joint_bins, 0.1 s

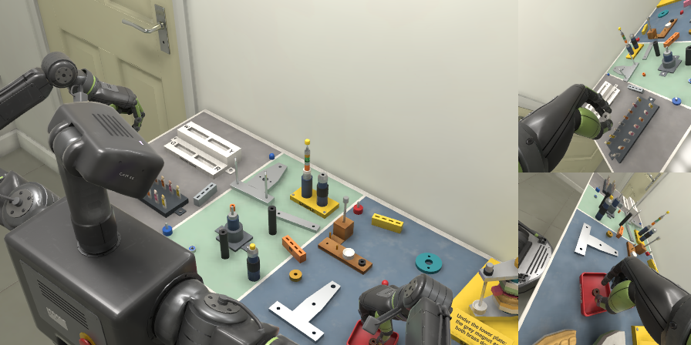R joints 61 86 -71 113 113 -56 -53, 370 -316 839, 0 0 -100, 36 93 0, 11, tips 15 28 124, 15 66 126, 7 43 74, -10 40 66, -22 39 59. L joints 119 94 -99 112 102 -68 -9, 405 397 1000, 6 -4 -100, -88 46 -7, 10, tips 14 -34 124, 23 -59 125, 6 -60 125, -10 -43 56, -22 -42 51. Torso joints 336. Base. Camera -405 -712 1926, 59 51 -62, 63 -77 -3

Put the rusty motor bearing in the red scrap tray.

134 129 135 129 131 117 135 32 128 128 128 128 128 128 128 128 128 128 128 128 128 128 128 128 128 128 128 128 128 128 0 128 128 128 128 128 128 128 128 128 128 128 128 128 128 128 128 128 128 128
